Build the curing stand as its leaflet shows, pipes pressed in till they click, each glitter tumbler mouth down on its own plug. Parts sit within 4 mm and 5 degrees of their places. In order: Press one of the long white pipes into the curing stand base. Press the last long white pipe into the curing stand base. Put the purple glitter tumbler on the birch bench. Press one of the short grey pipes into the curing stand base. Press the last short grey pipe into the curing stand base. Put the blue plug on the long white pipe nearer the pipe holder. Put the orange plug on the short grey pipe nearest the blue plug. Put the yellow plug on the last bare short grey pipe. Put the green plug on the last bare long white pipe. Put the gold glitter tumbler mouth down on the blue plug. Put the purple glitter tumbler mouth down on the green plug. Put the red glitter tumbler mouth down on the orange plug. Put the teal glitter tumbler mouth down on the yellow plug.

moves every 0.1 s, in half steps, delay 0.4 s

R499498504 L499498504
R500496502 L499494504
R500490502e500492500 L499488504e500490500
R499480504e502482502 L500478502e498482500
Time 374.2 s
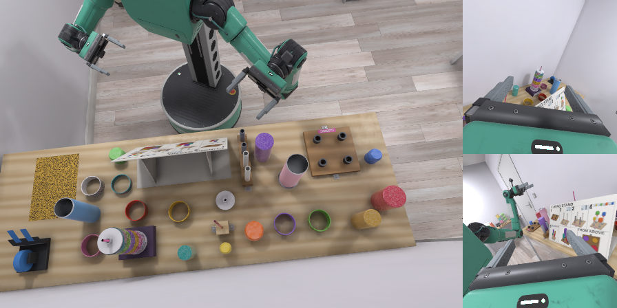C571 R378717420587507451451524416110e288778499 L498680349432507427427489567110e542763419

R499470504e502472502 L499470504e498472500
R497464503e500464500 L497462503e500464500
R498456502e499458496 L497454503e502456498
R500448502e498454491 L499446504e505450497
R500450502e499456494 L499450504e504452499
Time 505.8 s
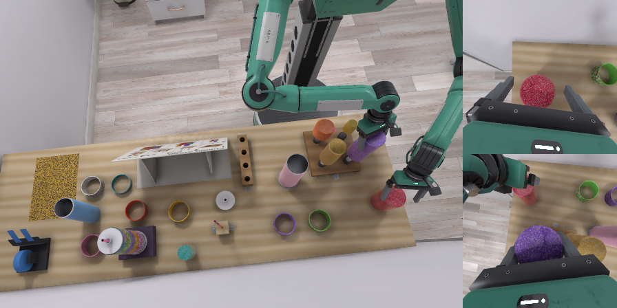C571 R612739339516593466409500458073e510689365 L642763292496587451400500506108e695708398

R499506504e502502501
hold
hold
hold
L499512504
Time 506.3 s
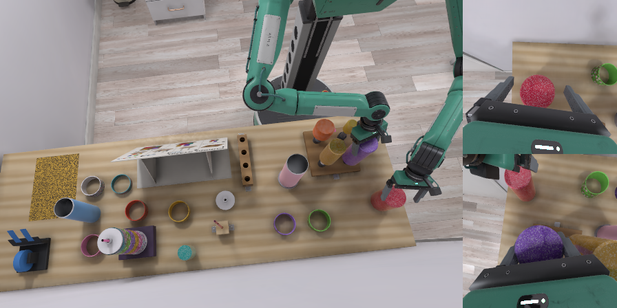C571 R612751339516592465409500458073e510694367 L642763292496587451400500506108e695708398

L499528507
L499546507
L499554504
L499554502
L499548502
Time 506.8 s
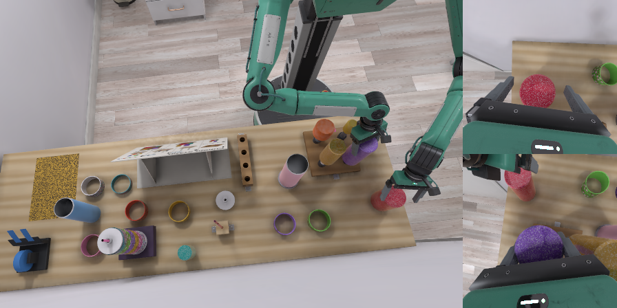C571 R612751339516592465409500458073e510694367 L643766293497587451400500506108e695709398

L500532503
R499500502500500500517 L500518503498500499472
R499498502
R499494502 L497496503500500500500
R499480502 L500480503
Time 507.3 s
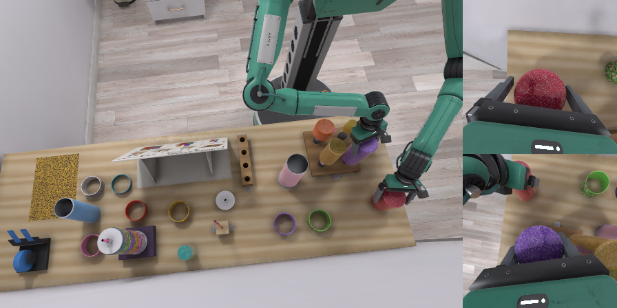C571 R612751339516593465409500458073e510694367 L643780293497587451400500506108e690713399

R499466502 L500456503
R499444502 L499426504500500500495
R491428498500502500500 L498402509
R469436481498504499500 L499392517
R446456462496506499486 L498392524
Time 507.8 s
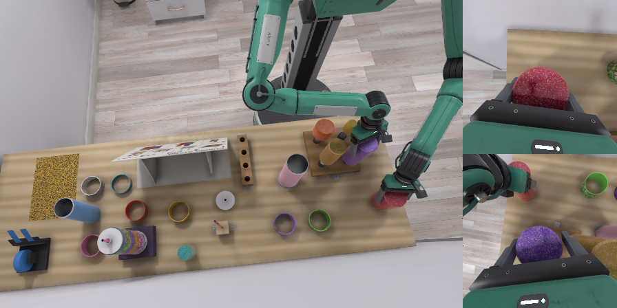C571 R611748339516593466409500458090e510693366 L643777293497587451400500506084e692712399

R429474451496508499500 L498396530
R423488445497508497500 L499398538
R420494443497508497500 L499400544500502500500e535468499
R422496444496510499500 L499404551
R423496443496510499500e451480514 L499408560
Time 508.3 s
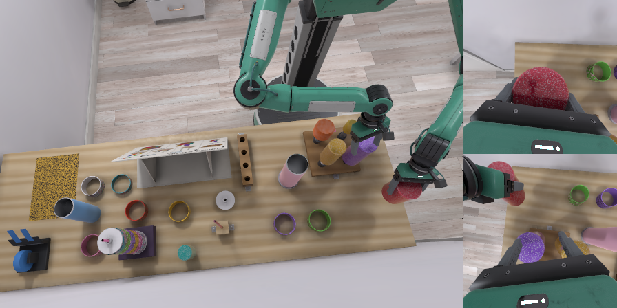C571 R603734333515592463408500462076e504686365 L642752297497587451400500506084e699706399

R424494444496508499500 L501410564
R425494447496508499500 L500416568501502498500
R429496450497508500500 L498424567
R444496461497506500500 L500442555
R467498477497504500500 L500462537
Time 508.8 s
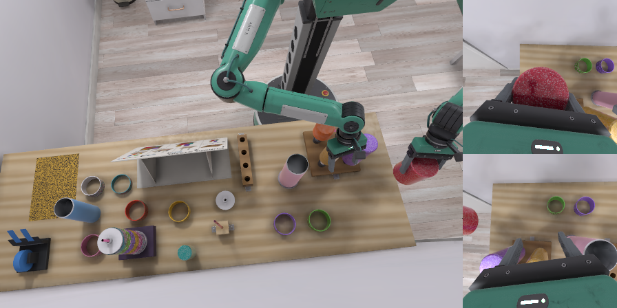C571 R579733314513590459404501470076e485681370 L642724313496587451400500507084e712697401

R483500489 L500480521
hold
hold
hold
hold
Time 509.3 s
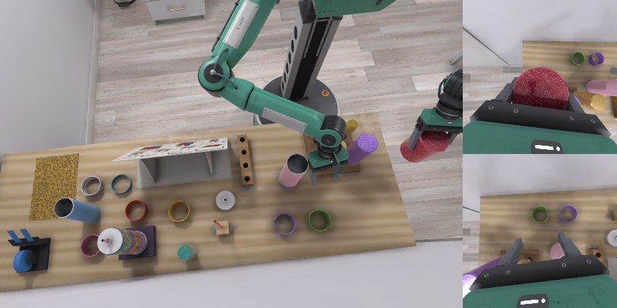C571 R567733305511589457403500475076e478679374 L642711325496587451400500508084e716693402

hold
L500496503
R502498504
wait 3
B500497502
B499489506
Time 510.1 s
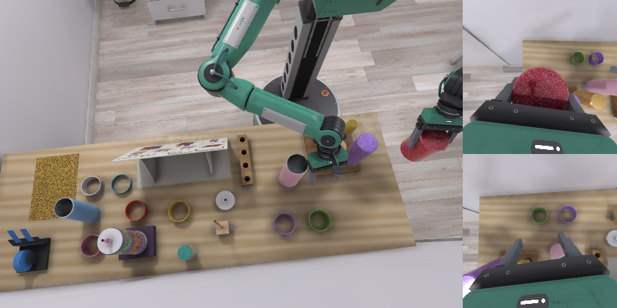C571 R567733305511589456403500475076e478679374 L642711325496587451400500508084e716693402

B497478512
B496467519
B495457524
B495449529
B494443532
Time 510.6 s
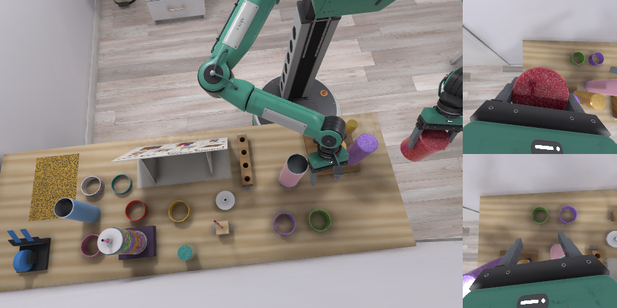C571 R567733305511589457403500474076e477679373 L642711326497587451400500507084e715693403

B494439534
B494438536
B494437536
B494439535
B495443532
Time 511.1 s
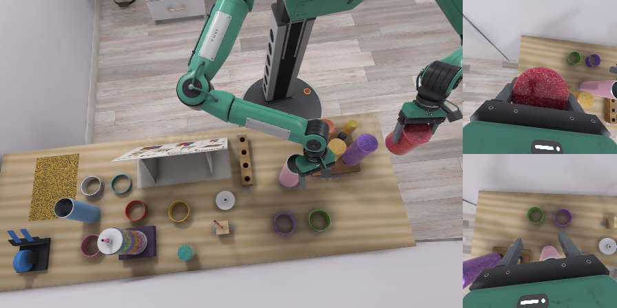C571 R557733303516589458407500464076e463679362 L629711331502587451400500496084e696693415

B495450528
B495458524
B496467519
B498479512
B499490506
